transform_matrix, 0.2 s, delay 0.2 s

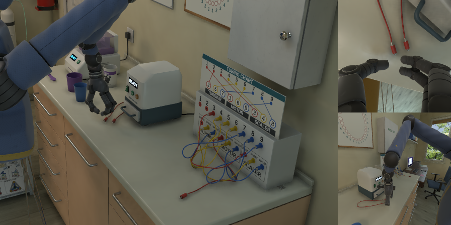R 496 170 947, 10 -15 -98, 58 -79 18, 24, tips 0 -25 159, 15 23 160, -15 22 160. Base. Camera 79 -1747 1909, 33 84 -44, 94 -34 5
matrix: 0.806 0.584 0.095 0.496 0.592 -0.793 -0.147 0.170 -0.011 0.175 -0.984 0.947; gripper: 0.024; thumb: 0.000 -0.025 0.159; index: 0.015 0.023 0.160; middle: -0.015 0.022 0.160
base: 0.000 0.000 0.000

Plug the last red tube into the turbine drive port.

matrix: 0.808 0.582 0.098 0.495 0.590 -0.795 -0.143 0.169 -0.005 0.173 -0.985 0.942; gripper: 0.025; middle: -0.015 0.023 0.161
